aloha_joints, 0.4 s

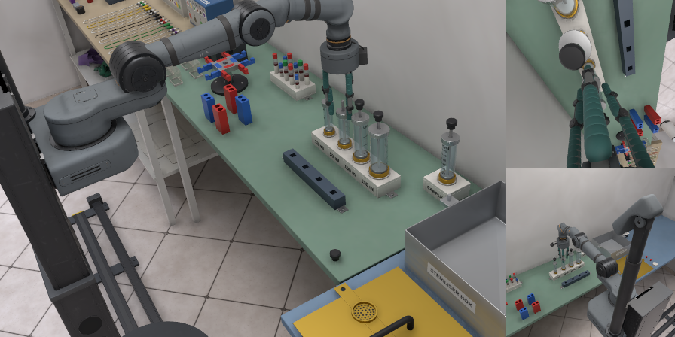R joints 5 -3 79 29 -25 85 39, 742 -36 171, 2 0 -100, -92 -40 -1, 49. Torso joints 906. Base. Camera -45 -1207 1069, 31 74 -60, 87 -47 -13
[0.089, -0.049, 1.379, 0.501, -0.430, 1.479, 0.689, 0.39, 0.906, 0.000, 0.000, 0.000]

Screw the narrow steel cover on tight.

[0.138, -0.113, 1.385, 0.490, -0.434, 1.484, -0.242, 0.39, 0.906, 0.000, 0.000, 0.000]
